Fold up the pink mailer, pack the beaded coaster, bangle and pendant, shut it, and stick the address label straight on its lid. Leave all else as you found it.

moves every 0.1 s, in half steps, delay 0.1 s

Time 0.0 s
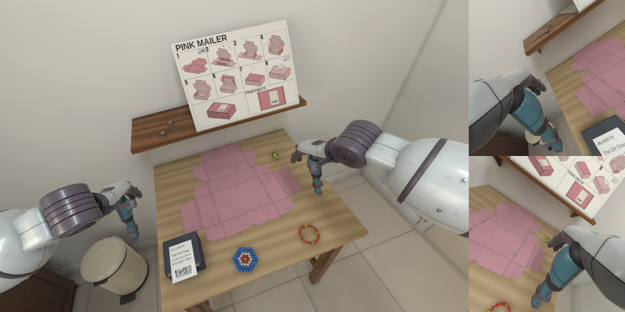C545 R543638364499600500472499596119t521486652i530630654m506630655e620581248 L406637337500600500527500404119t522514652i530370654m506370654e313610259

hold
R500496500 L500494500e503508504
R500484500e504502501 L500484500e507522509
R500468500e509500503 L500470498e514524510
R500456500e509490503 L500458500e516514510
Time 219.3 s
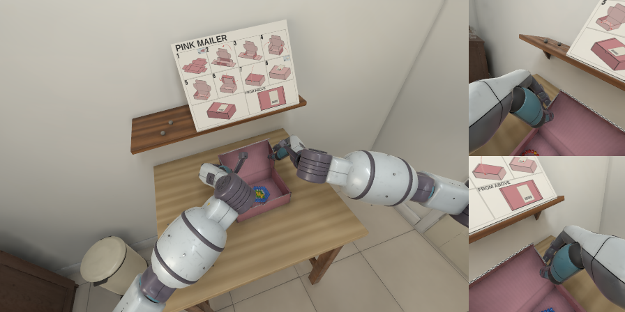C545 R522646398441570540556499583008t524542653i529576656m506565653e646634322 L472646381524570568594500467007t523457653i529424656m506434653e411647256

R513500508498490498500t498487500i501508498m500515501e522480497 L485498496498508500500t499512500i500491498m500486501
R515498506500492498500t500497501i501503500m500505502e523482494 L483498495498508500500t500503501i501497500m499495501
R526498500497488494500t500498501i500504500m500504501 L477498483494514503500t500502501i501496500m499496501
R539494492497480492500t500498500i500505500m500504500 L473494472492520503500t501503501i501497501m500496501
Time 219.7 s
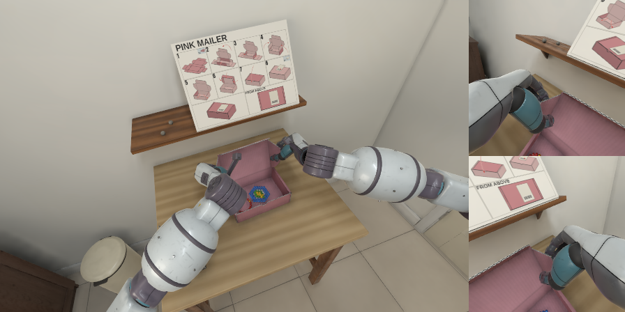C545 R524646399440571536551499586029t521531653i530582653m506580654e651631321 L469646380527571565592500462028t521467653i530418653m506420654e407645253

R551492488494472491500t500494500i499507500m500508500 L467494461491526506500t500507500i500493501m500492500e441462445
R553494488494466489500t500498500i500501501m500503500 L465494459489534506500t500502500i500499501m500498500
R537498502492458489500t500497500i500501501m500504500 L471498480488542504500t500503500i500498501m500497500
R515506518491452491500i500501501 L477506506488548502500t500501500
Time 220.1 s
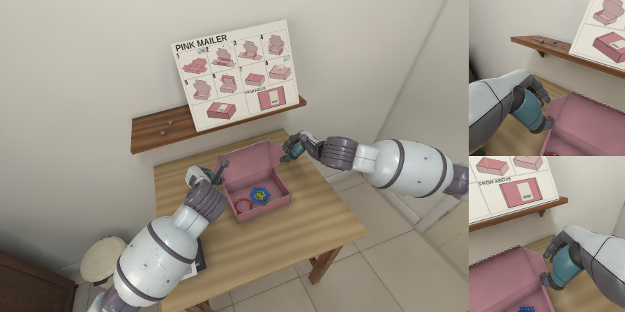C545 R533645397440577522534499594038t521529653i530588654m506586654e663623316 L464645372535576554584500445037t521471653i530413654m506414655e396638243

R503510530491450493500i500503500m500504500 L481512523488550502500t500503500i500497500m500496500
R499512533491450493500i500502500m500502500e502466512 L482510527488552500500t501500500i499500500m500499500
R501508530493448493500t501499500i500502500m500502500 L481508523488552500500t500502500i500498500m500497500
R500506528493448493500t501498500 L483506523490550500500t500501500i500499500m500499500e490462514
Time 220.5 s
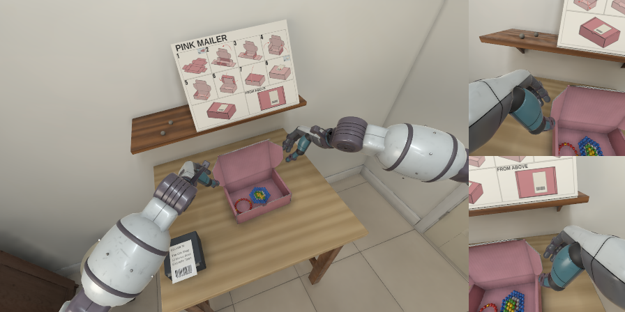C545 R535648400442581496500504600041t521527653i530589654m506589654e666616316 L460648374549581532560495420040t521472653i530412655m506412655e390630238

R498508529493450493500m500501500 L485508523490550500500t500503500i500497500m500498500
R497510531491450493500i500501500m500501500 L484508527490550502500t500501500i500499500
R494512529491450491500t500499500i500501500 L486510527490550502500t500502500i500498500m500498500
R494508527493452493500 L488510526490548500500
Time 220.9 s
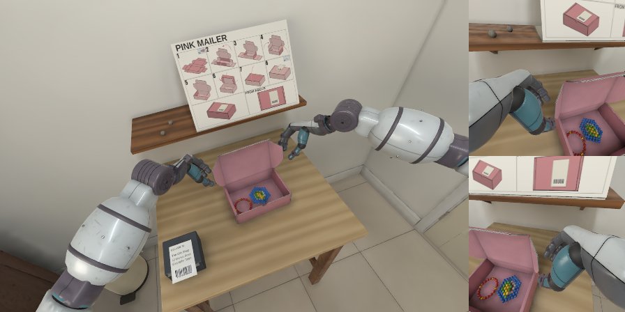C545 R535649405453583472464511593044t522526653i530590655m506590654e660613322 L457649378555583506527489404044t521474653i530410655m506410655e390623244

R497504517495468497500 L492506515494532499500
R499500506
L500496498
hold
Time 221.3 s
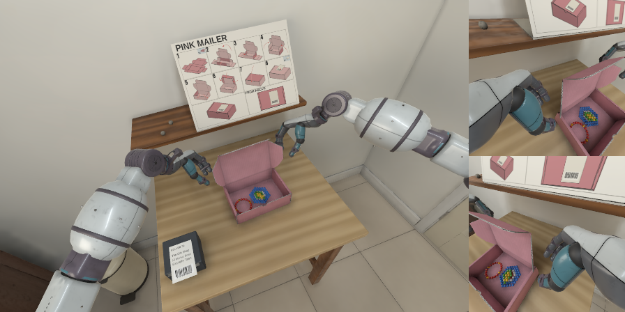C545 R535651408463583459443515581045t522525653i530591655m506591654e650614328 L456651381555583489504484401046t521475653i530409655m506409655e394622251

hold
hold
R498504502 L498504502
R500502502 L498502502
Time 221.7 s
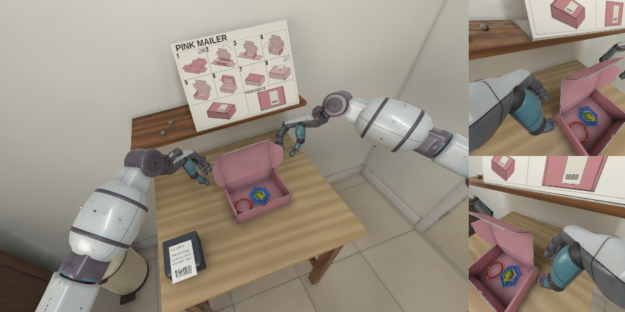C545 R535651408463583459444515581045t522525653i530591655m506591654e650614328 L456651380555583490504485401046t521475653i530409655m506409655e394622251

hold
R500500500 L500500500
hold
hold
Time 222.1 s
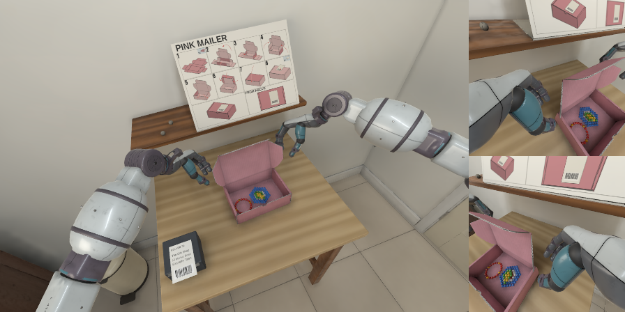C545 R535651408463583459444515581045t522525653i530591655m506591654e650614328 L455651381555583490505485401046t521475653i530409655m506409655e394623251

R497508505486500514500t500499500i500501500m500501500 L499508504499498480500t500501500
R495516509472502531500t500498500m500502500 L499516508498496460500i500499500m500499500
R494524513465502538500i500501500 L500526512496496450500
R492522513465502538500i500501500 L502524514496496448500t500501500
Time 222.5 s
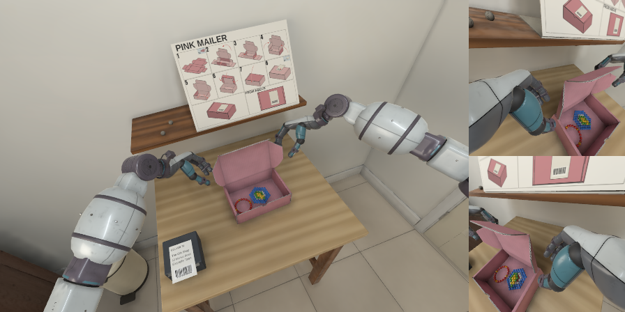C545 R534652409452572450442517580047t521524653i530592655m506592654e648618328 L456652382569572490503483402047t521476653i530408655m506408655e395627250

R489522510464502538500 L502524512496494446500t500501500i500499500m500499500e527558494
R489522508465504538500 L504522510496494448500e530556495
R482518501472504531500 L514518510497496458500
R473512494479502523500t500501500i500499500 L526514510497498470500i500501500m500501500
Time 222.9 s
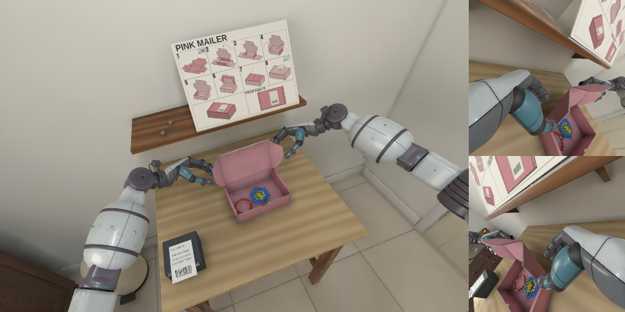C545 R531655410436543436438521576049t521523653i530592655m506593654e641630327 L457656384590542491500479402049t521476653i530407655m506407655e401638249

R461504486m500499500e482518499 L540506512499498482500
R458502478495500505500t500500501e494508499 L548502511t500499500
R456496475t500503500i500498500 L552496508t501498500i500501500m500501500
R460500476500502500500t501509499i500495499m500498499 L546498507498498502500t501499500i500503500m500502500
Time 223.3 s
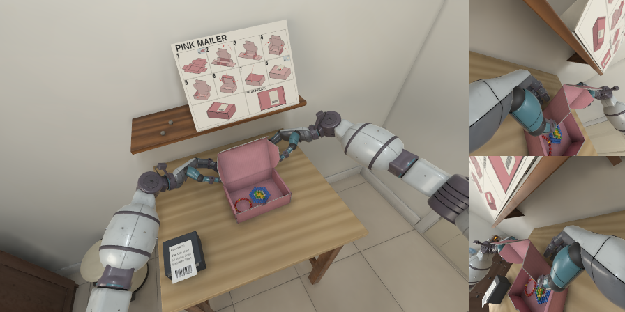C545 R523656407433533434437521575048t521523653i530591655m506592654e637634327 L466656387594532492498479402049t521477653i530408655m506408655e406645251

R465496483500512500500t501518497i500490498m500495499 L538496510498490500500t501496500
R470496491498518500500t502524495i499485497m500492498 L530496511500482498500t501489499i500507499m500504499
R483494495498514500500t502517496i500489498m500495499 L517496505500484498500t502486498i500508498m500504499
R493498495500506500500t502514497m500497499 L506496501t501493499i500503499m500502499
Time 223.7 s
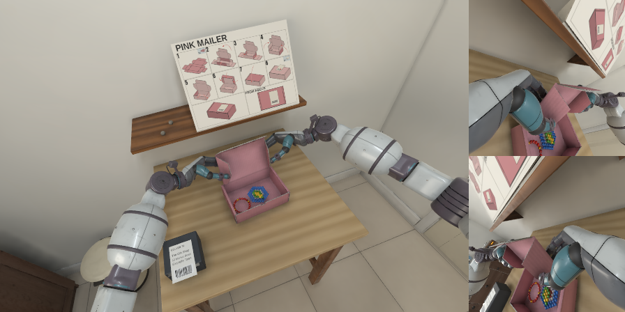C545 R516655404428532439443522579037t521530653i530589654m506586653e639636325 L473655389595532499506478403039t520472653i530414654m506411654e406646251

Rt501509498i500492499m500499500 Lt501503501i500496501m500499501
R500502500t501505499i500494500m500500501 Lt501506501i500495501m500498501
Rt500503500i500496500m500501501 Lt501505501
Rt500502500i500497500m500502501 Lt501503500
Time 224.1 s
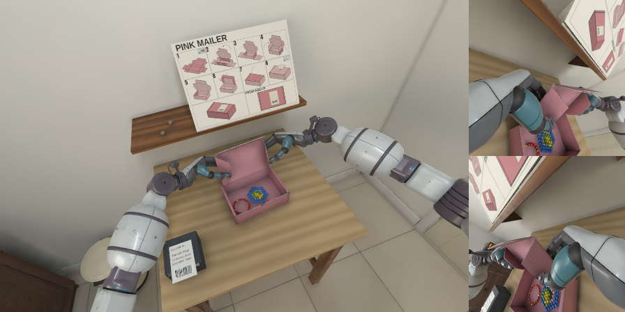C545 R516655404427532440444522580038t521529653i530588655m506587654e640636324 L474655389595532500507478403041t521473653i530412655m506411655e406646250

Rt501501500i500498499
L502500500t501499500i500502500m500502500
Rt501501500i500499500 L509502505i500505500m500506500
Rt501500500m500501500 L513502508i500506500m500507500
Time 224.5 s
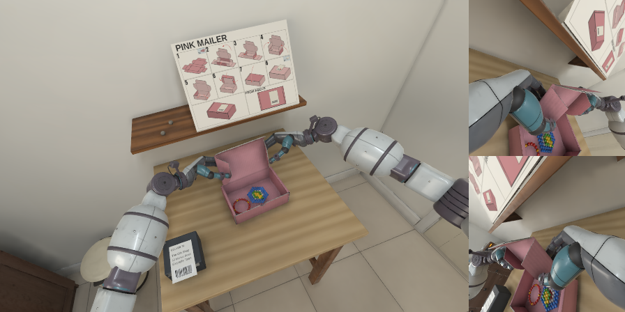C545 R516655404427532440444522580039t521528653i530588654m506588654e640636324 L474655389595531500507478403043t521475653i530412655m506412655e406646250

L511500508i500505500m500506500
Ri500499500 L505500505i500505500m500506500
L503500504i500505500m500506500
L503502504502500500500i500499500m500506500
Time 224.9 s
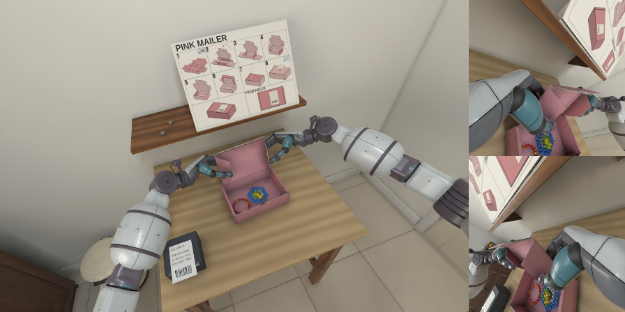C545 R516655404427532440444522580041t521527653i530588655m506589654e640636324 L475655390595531500507478403035t521475653i530418655m506420655e407646251

L503502504t500497500i500501500m500501500
R496500501 L503502504t501486498i500507498m500502498
R486500502500492500500t501505499i500497499m500499499 L503500504500502500500t502476495i500515496m500505497
R474500502500486502500 L501500504t503470492i499519494m500509496
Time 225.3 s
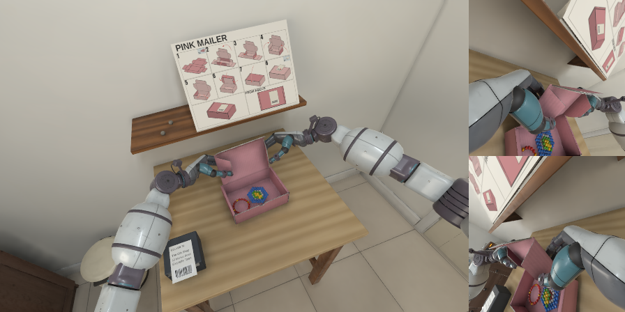C545 R515655404427532440444522580041t521527653i530588655m506589654e639636324 L476655391595531500507479403026t521469653i530422654m506424654e408646252

R465500499500488502500t501506499i500496499m500498500 L501502504t502478493m500506497
R467502497500494500500 L501502504t502484495i500513496m500507498
R473500496i500498500 Li500514495m500505499
R483500497m500499500 Lt502484495i500515495m501506500
